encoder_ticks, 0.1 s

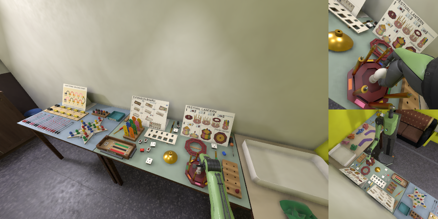R joints 9 5 91 -64 8, 543 -196 877, 0 0 -100, 99 -12 0, 21, tips 11 22 124, 17 71 126, 7 45 65, -10 42 59. Torso joints 837. Base. Camera 138 9 1609, 81 8 -58, 10 -99 0
2155,2100,3084,1321,2135,21,11,22,124,17,71,126,7,45,65,-10,42,59,837,0,0,2048

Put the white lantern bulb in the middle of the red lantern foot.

2155,2100,3084,1321,2135,12,-5,29,123,32,64,126,7,45,67,-10,42,59,837,0,0,2048
